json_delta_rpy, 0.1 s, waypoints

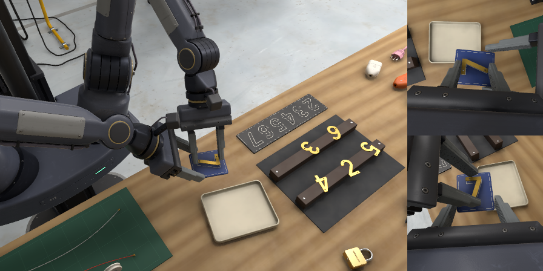R 413 205 121, 34 63 -70, 87 -49 -1, 69. L 425 235 134, 45 -26 -85, -48 -88 1, 49. Camera 779 -92 784, -48 42 -77, 65 76 1

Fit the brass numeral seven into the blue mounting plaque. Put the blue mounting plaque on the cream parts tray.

{"right": {"position": {"x": -0.7, "y": 0.5, "z": -0.1}, "rotation": {"roll": -0.1, "pitch": 0.1, "yaw": 0.2}, "grip": 0.54}, "left": {"position": {"x": -0.4, "y": 0.0, "z": -1.6}, "grip": 0.36}}
